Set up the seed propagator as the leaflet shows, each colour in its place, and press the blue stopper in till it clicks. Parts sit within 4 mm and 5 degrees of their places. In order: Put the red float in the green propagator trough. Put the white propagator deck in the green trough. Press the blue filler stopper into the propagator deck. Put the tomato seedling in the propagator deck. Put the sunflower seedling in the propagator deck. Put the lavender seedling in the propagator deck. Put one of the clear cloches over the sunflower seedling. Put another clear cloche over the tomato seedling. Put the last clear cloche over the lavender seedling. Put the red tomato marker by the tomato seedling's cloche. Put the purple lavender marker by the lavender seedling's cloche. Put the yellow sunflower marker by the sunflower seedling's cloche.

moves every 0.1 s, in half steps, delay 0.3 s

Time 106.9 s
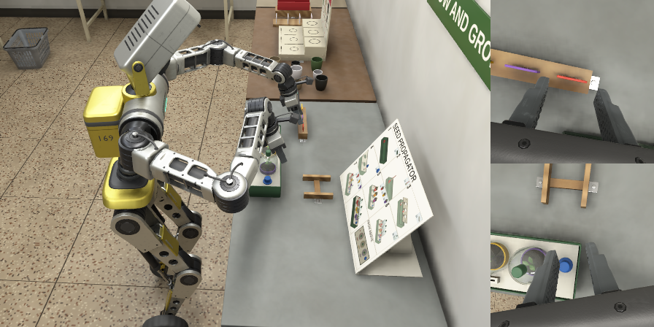C541 R532723509535593510526500403032e493688438 L556747599538593498494500400053e472692636

R517506478500504500500
R507502490500502500500
hold
hold
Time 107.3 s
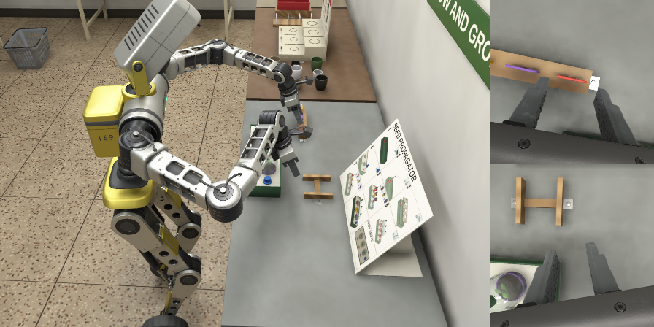C541 R541726498537593507519500402032e488690431 L556747599538592498494500400053e472692636

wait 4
R501500503
hold
R500500500
hold
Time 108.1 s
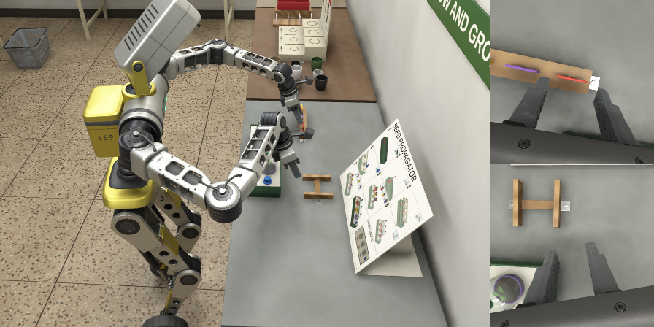C541 R541726498537593507519500402032e488690431 L555747599538592498494500400053e472692636

hold
L502508501
L504516501
L508526498
L513534499
L513534499
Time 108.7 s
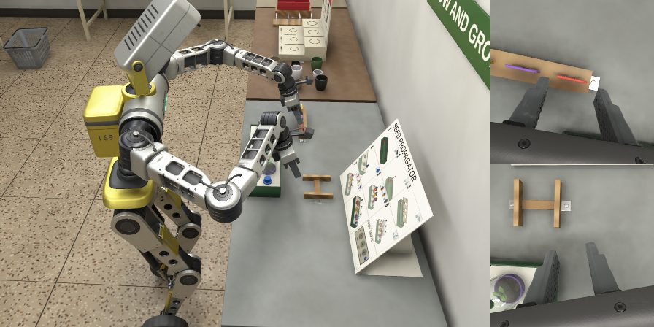C541 R541726498537593507519500402032e488690431 L556748599538592498494500400053e472693635

L510528499
L510522499
L507516500
L503508499
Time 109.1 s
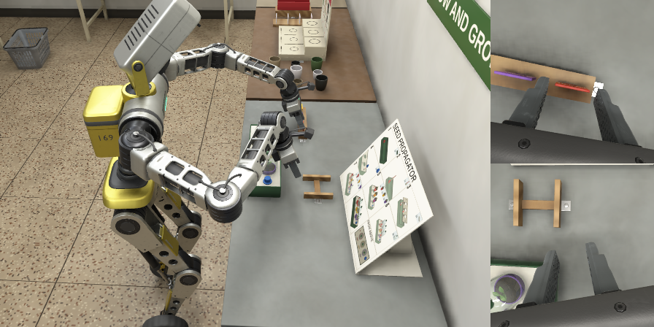C541 R541726498537593507519500402032e488690431 L558754599538593498494500400053e473695633

hold
L500500500499500502480
hold
hold
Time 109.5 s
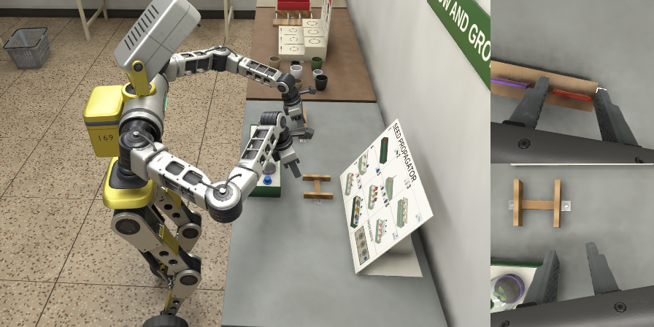C541 R541726498537593507519500402032e488690431 L559757599538593498494500400053e474697632

hold
L500498500
L500490500500500500493
L500480500500500500504
L500468500
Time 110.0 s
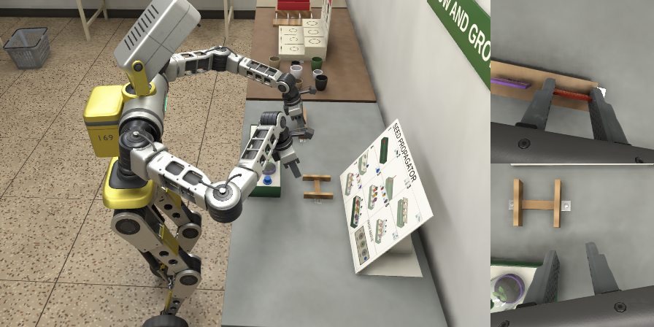C541 R541726498537593507519500402032e488690431 L559757599537593497494499400039e475697632

L500460500
L494448498e499472509
L484438494e493468514
R500500500 L468428486e487464520
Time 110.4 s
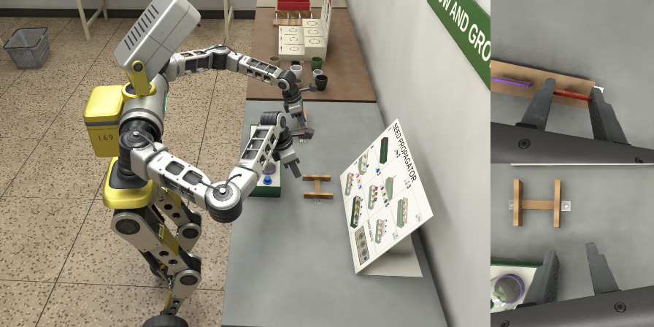C541 R541726498537593507519500402032e488690431 L559753599537593497494499400039e475695632

L451422477e478464526
L434424473e475470527
L425432469
L420440465
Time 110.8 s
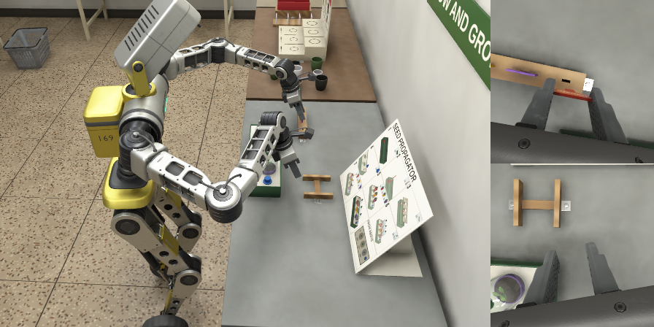C541 R541726498537593507519500402032e488690431 L556740597537593497494499400039e473688635

L416446463
L411456460
L410468459
L410494461
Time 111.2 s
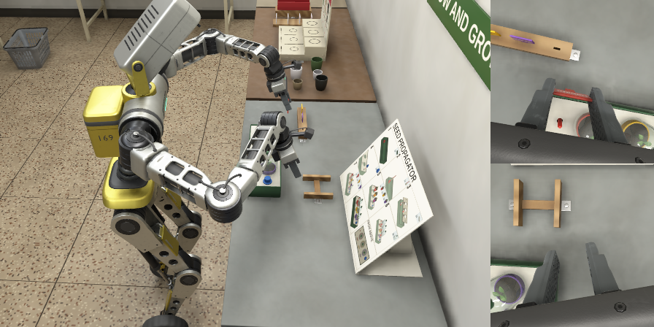C541 R541726498537593507519500402032e488690431 L540725591538593497494500400039e467683641

L416524463
L435562471e491516506
L457586478
L476586489500498500500
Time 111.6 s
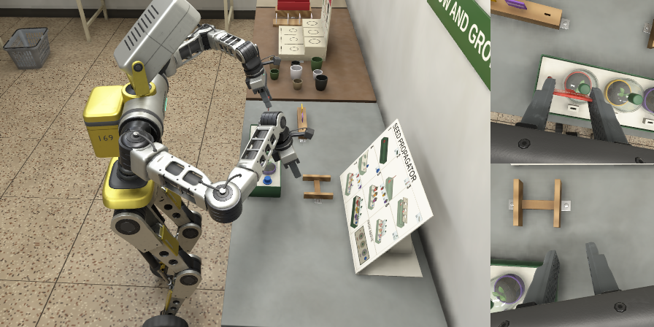C541 R541726498537593507519500402032e488690431 L520718583538593497494500400039e463680645

L489574495
L494552498
L498532499
L500514500
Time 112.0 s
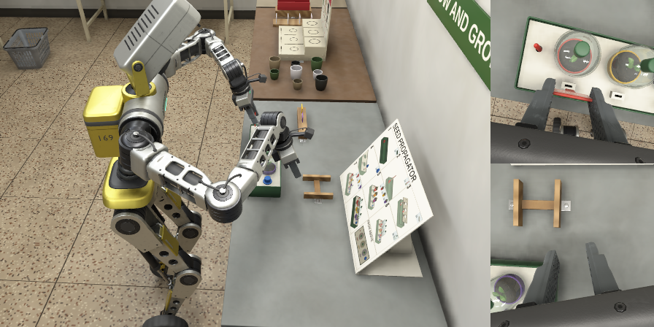C541 R541726498537593507519500402032e488690431 L510734578538593498495500400039e461686646

hold
L500500500
hold
hold
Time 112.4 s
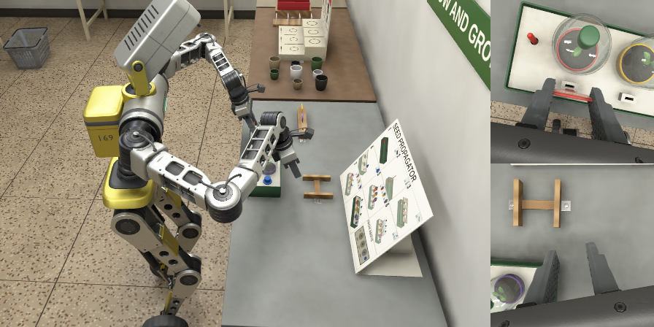C541 R541726498537593507519500402032e488690431 L509742578538593498495500400039e461689645

L503504499
L506508499500502500500
L506510499
L504510501
L502510501
L500512500
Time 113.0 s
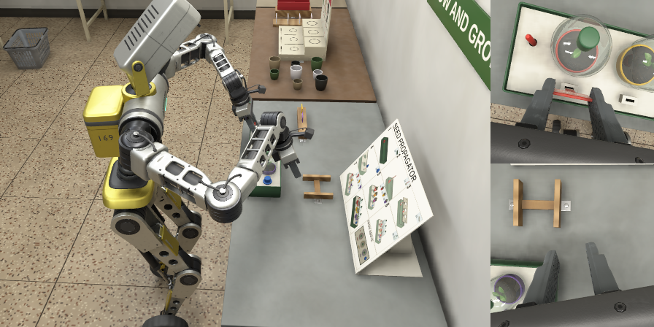C541 R541726498537593507519500402032e488690431 L510743578538593498494500400039e461690645

L500512500
L500510500
L500510500
L500512500
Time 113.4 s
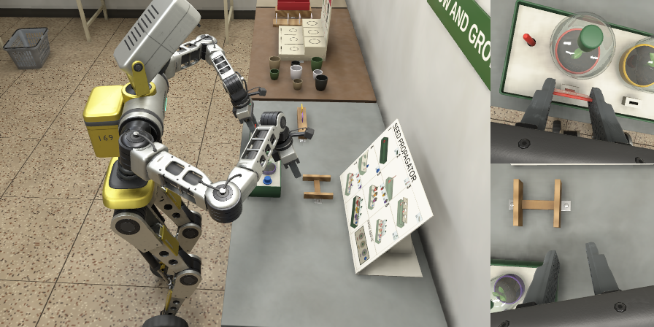C541 R541726498537593507519500402032e488690431 L510745578538593498494500400039e461691645

L500512500
L500510500
L500510500
L500510500
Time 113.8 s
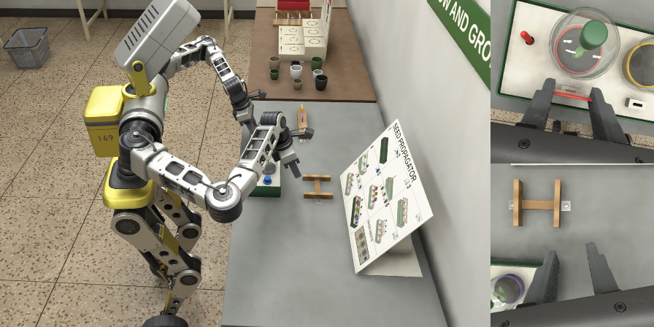C541 R541726498537593507519500402032e488690431 L510748578538593498494500400039e461692645

hold
hold
L500500500500500500511
hold
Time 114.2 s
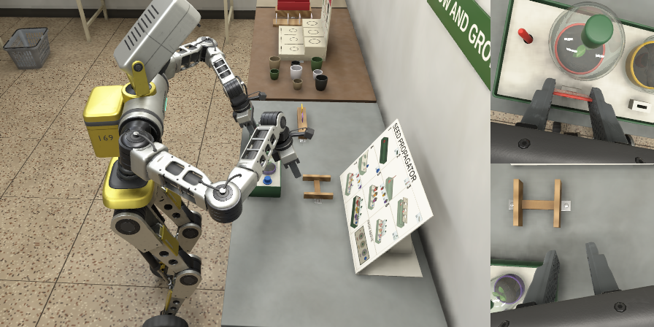C541 R541726498537593507519500402032e488690431 L510750578538593498494500400039e461693645

hold
hold
hold
L496492499
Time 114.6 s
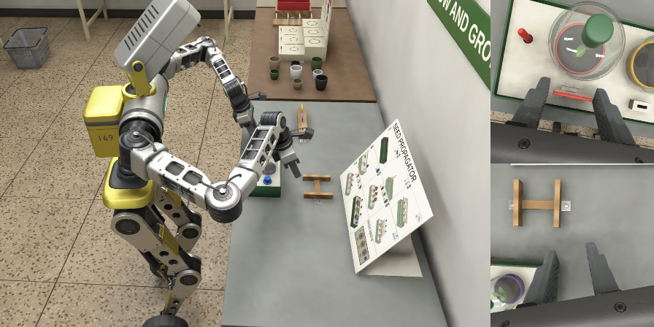C541 R541726498537593507519500402032e488690431 L510750578538593498494500400050e461693645

L493480500
L486460503
L483442508
L489426517
L500422529
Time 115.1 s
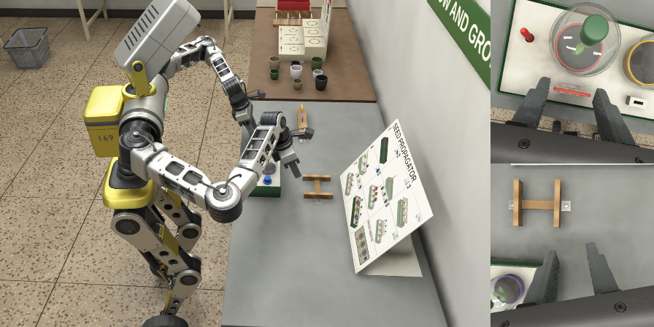C541 R541726498537593507519500402032e488690431 L509747578538593498494500400050e461692645

L526436544
L551460556500500500503
L570488561
L579508562e500496500
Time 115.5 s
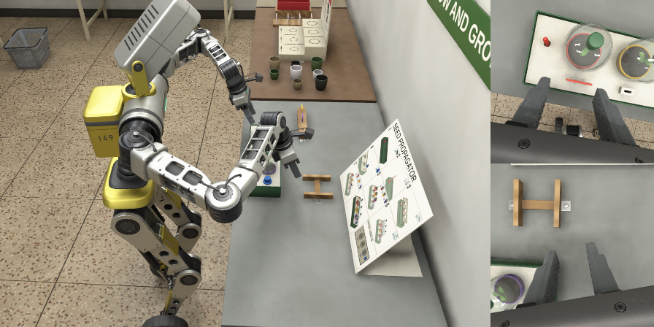C541 R541726498537593507519500402032e488690431 L508731583538593497494500400050e457686648

L581520559
L582526557
L582532557
L583534556
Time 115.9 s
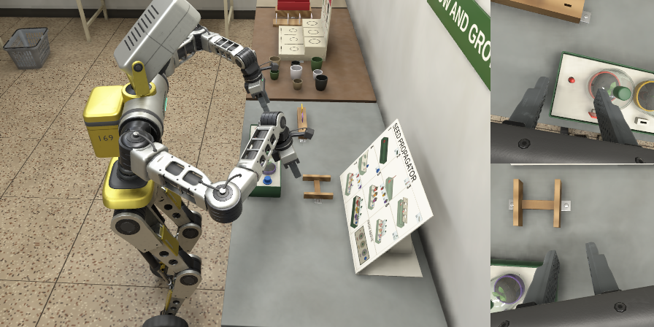C541 R541726498537593507519500402032e488690431 L524729596537593497494500400053e454684650

L581538552
L577540547
L565542539
L551542527
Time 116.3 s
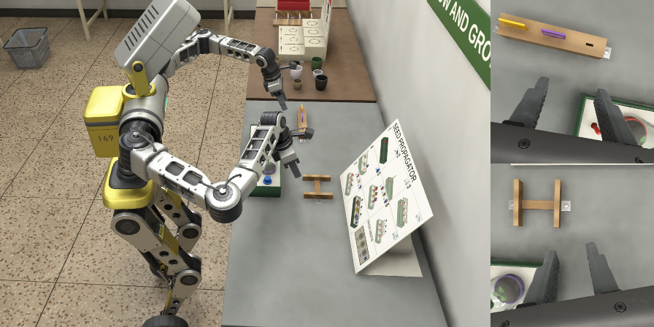C541 R541726498537593507519500402032e488690431 L542736608537593497494499400053e459686647

L533536512
L517524504
L506512502
L503504499
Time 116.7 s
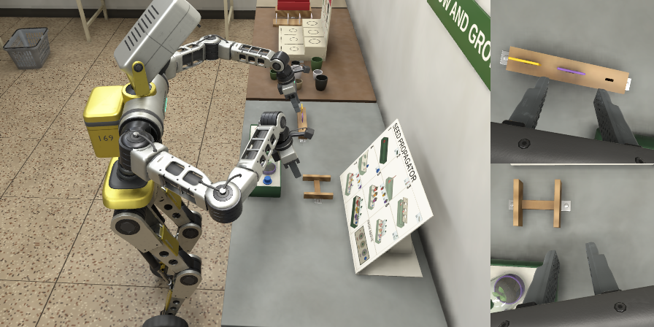C541 R541726498537593507519500402032e488690431 L555744616537593497494499400053e466690642

hold
hold
L503508499
L506516499
L508526498501500503500
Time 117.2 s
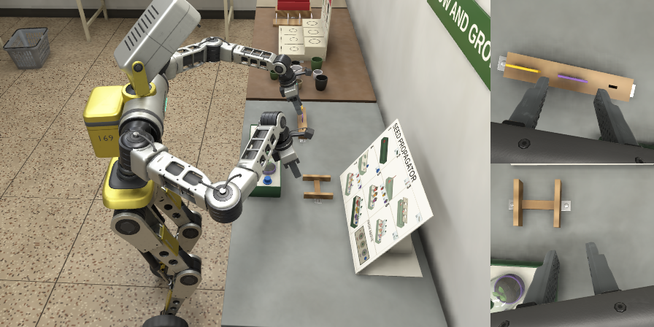C541 R541726498537593507519500402032e488690431 L556747616538593497494500400053e467691640

L513534499
L514532497
L510528499
L508522498
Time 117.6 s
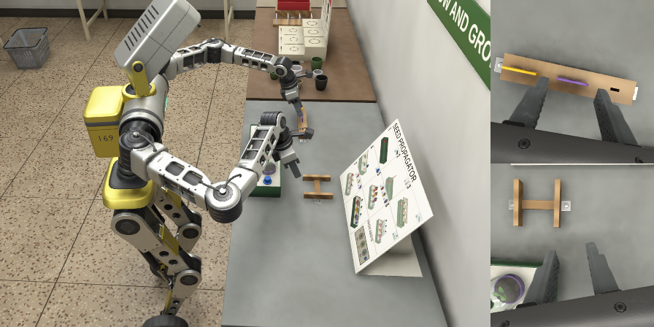C541 R541726498537593507519500402032e488690431 L557750616537593498494500400053e469693639

L507516500
L504508501
hold
hold
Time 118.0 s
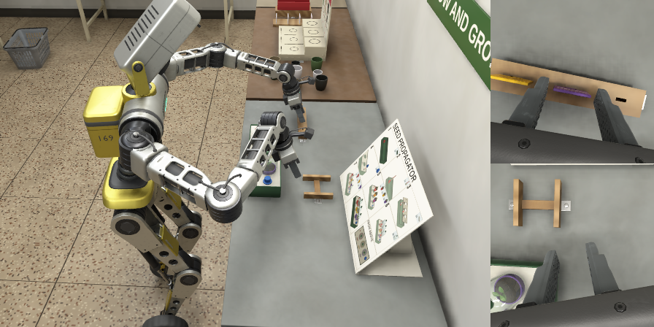C541 R541726498537593507519500402032e488690431 L560756615537593498494500400053e471696636

L500500500500498500480
hold
hold
hold
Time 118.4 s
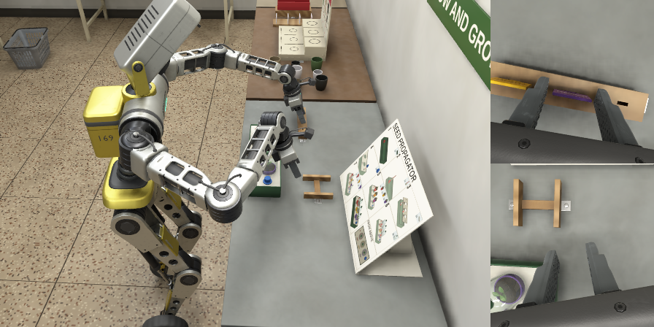C541 R541726498537593507519500402032e488690431 L560757615537593498494500400051e471696635

L500498500
L500490500500500500493e498486503
L500478500500500500504e497484505
L500468500e497486505
L498462499
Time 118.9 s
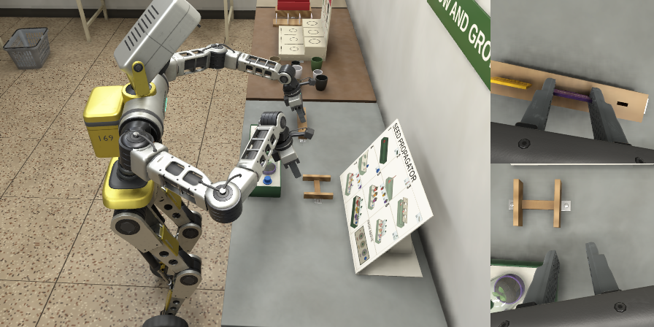C541 R541726498537593507519500402032e488690431 L560757615537593498495500400039e471695636

L494450491
L485444476
L470448451
L456456429
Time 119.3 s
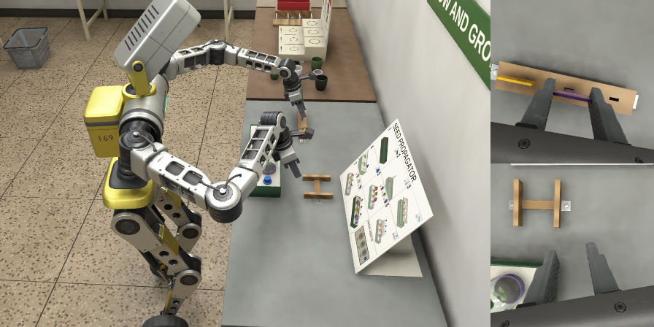C541 R541726498537593507519500402032e488690431 L560750615537593498495500400039e471693636

L448460419
L446462415
L445462413e504480498
L445462413e510480492
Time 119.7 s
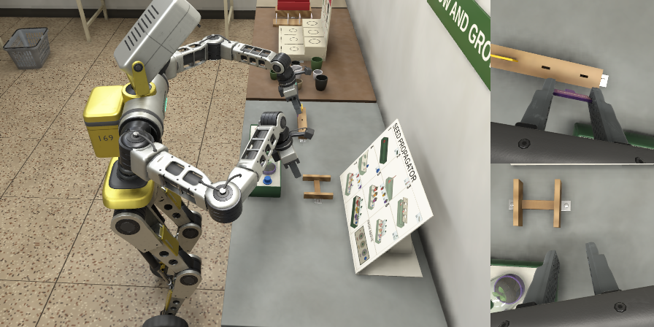C541 R541726498537593507519500402032e488690431 L553739603537593498495500400039e469688639

L447462414e517480485
L447462414
L445462413
L445462413
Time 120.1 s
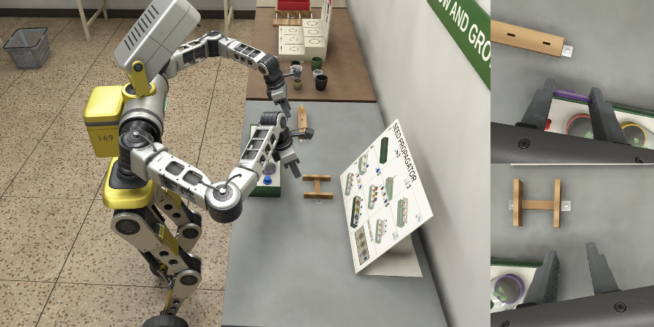C541 R541726498537593507519500402032e488690431 L540730584537593498495500400039e470684638

L447462414
L447464414
L445472413
L444482412e537478438
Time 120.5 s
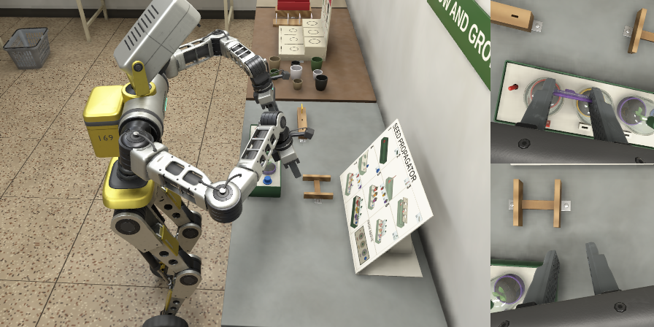C541 R541726498537593507519500402032e488690431 L528722565537593498495500400039e476680632

L445508413e536488432
L449534418
L459564436
L471584457
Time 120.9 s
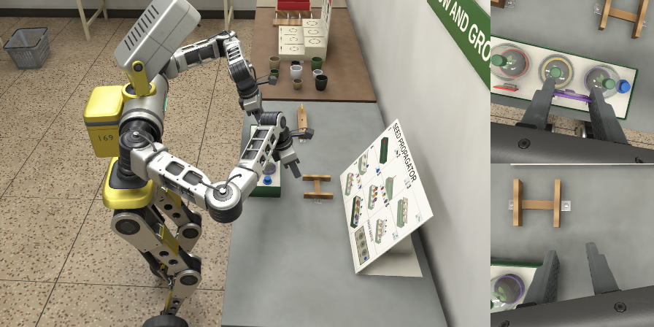C541 R541726498537593507519500402032e488690431 L516717546537593498495500400039e484676620

L483586474
L492574487
L498554496
L498532499
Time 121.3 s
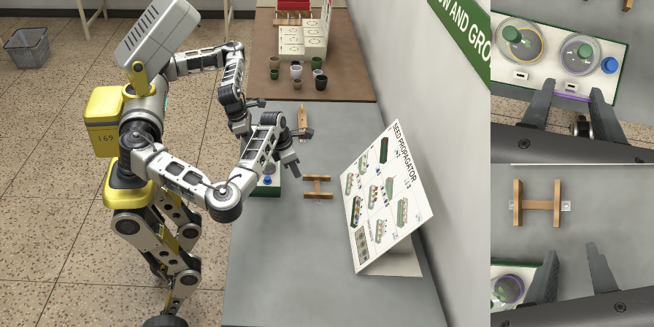C541 R541726498537593507519500402032e488690431 L507734534537593498495500400039e490683607

L500514500
L500504500
hold
hold
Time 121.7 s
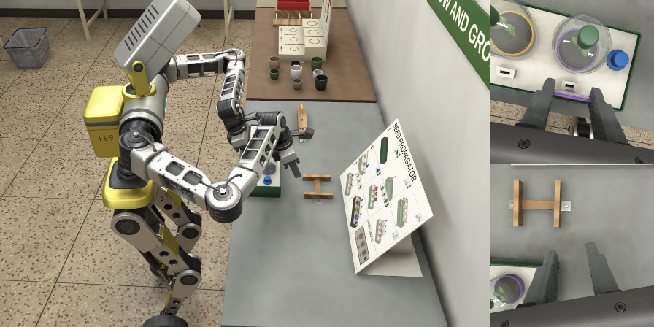C541 R541726498537593507519500402032e488690431 L507742533537593498495500400039e490687606

L502502501
L504506501
L506508499
L506508499
L504510501
L502512501
